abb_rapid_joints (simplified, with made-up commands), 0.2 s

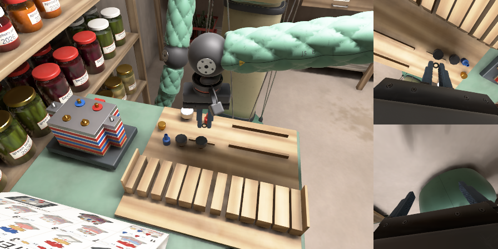R joints 23 -4 126 28 105 48 8, 267 -297 199, -36 34 -87, -87 -46 18, 110. L joints 81 32 -102 109 77 -77 -82, 679 32 948, -1 0 -100, 33 -95 0, 14. Torso joints 815. Base. Camera 1115 158 1441, -62 -25 -74, -37 93 -1
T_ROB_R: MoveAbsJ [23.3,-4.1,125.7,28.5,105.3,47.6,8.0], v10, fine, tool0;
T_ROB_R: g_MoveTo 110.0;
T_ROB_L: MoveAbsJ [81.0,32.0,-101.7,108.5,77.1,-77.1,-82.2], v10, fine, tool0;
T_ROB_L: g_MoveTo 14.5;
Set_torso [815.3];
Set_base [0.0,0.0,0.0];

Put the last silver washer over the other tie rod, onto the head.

T_ROB_R: MoveAbsJ [23.4,-4.2,125.8,28.8,105.4,47.6,7.8], v10, fine, tool0;
T_ROB_L: MoveAbsJ [81.8,25.7,-100.3,103.1,79.1,-78.3,-81.7], v400, fine, tool0;
T_ROB_L: g_MoveTo 0.0;
Set_base [0.0,-0.1,0.0];
